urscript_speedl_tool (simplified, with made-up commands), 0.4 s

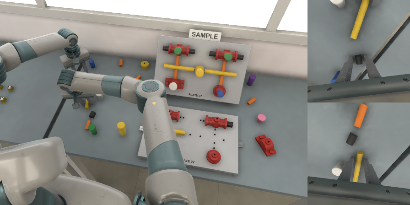R -346 948 652, -1 97 26, -100 0 -6, 33. L -394 951 814, 0 100 0, -85 0 -53, 37. Base. Camera 964, -2 83 56, 100 2 0

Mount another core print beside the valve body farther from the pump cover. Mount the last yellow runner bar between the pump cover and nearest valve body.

right: speedl(in_tool([0.001, 0.000, 0.000, 0.00, 0.01, 0.00]), a=5)
right: rq_move(255)
left: speedl(in_tool([-0.001, -0.001, -0.002, 0.00, 0.01, 0.02]), a=5)
left: rq_move(255)
set_base([0.000, 0.000, 0.000])
